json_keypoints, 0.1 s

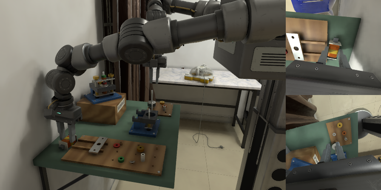R 401 -173 149, 0 0 -100, -99 10 0, 18. L 689 201 35, 0 0 -100, 97 -25 0, 32. Base. Camera 365 804 435, 9 -93 -35, -99 -10 2
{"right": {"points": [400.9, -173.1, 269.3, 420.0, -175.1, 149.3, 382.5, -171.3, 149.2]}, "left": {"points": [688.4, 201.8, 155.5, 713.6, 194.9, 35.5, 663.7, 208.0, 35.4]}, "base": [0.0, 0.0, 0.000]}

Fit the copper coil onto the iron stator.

{"right": {"points": [400.6, -173.1, 269.4, 419.7, -175.1, 149.5, 382.2, -171.3, 149.4]}, "left": {"points": [685.8, 201.5, 168.2, 706.6, 195.7, 48.3, 665.3, 206.5, 48.2]}}
